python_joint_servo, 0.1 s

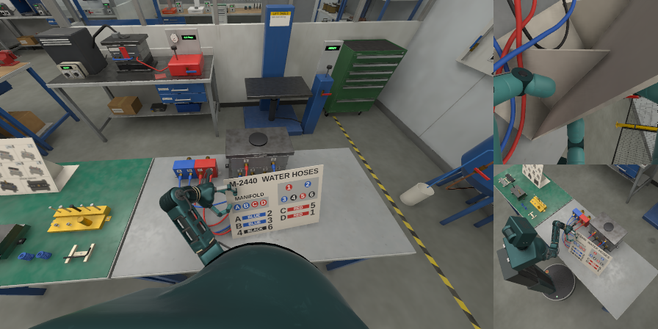R joints -55 14 107 -47 -102 146, 402 143 179, 30 -82 -50, -69 -54 47, 47, tips 0 -30 137, 30 17 138, -26 15 136. Torso joints 761. Base. Camera 102 16 800, 61 14 -78, 22 -98 0
arm.servo_j([-0.959, 0.243, 1.867, -0.813, -1.788, 2.540])
arm.gripper.move(0.047)
arm.move_thumb(0.000, -0.030, 0.137)
arm.move_index(0.030, 0.017, 0.138)
arm.move_middle(-0.026, 0.015, 0.136)
torso.move(0.761)
base.move(0.000, 0.000, 0.000)

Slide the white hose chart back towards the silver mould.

arm.servo_j([-0.975, 0.271, 1.849, -0.806, -1.804, 2.540])
arm.gripper.move(0.041)
arm.move_thumb(0.000, -0.031, 0.137)
arm.move_index(0.023, 0.013, 0.136)
